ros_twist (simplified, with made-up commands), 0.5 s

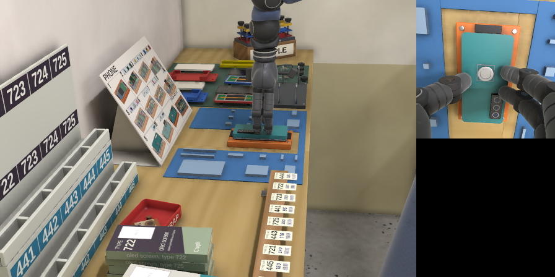R 761 -329 58, 0 0 -100, -56 83 0, 38, tips 0 -31 177, 15 29 178, -15 29 178. Camera -144 774 657, 65 -64 -41, -71 -70 -4

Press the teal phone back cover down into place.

twist: {linear: {x: 0.000, y: 0.000, z: -0.017}, angular: {x: 0.00, y: 0.00, z: 0.00}}
gripper: {position: 0.038}
thumb: {thumb_x: 0.000, thumb_y: 0.000, thumb_z: 0.000}
index: {index_x: 0.000, index_y: 0.000, index_z: 0.000}
middle: {middle_x: 0.000, middle_y: 0.000, middle_z: 0.000}
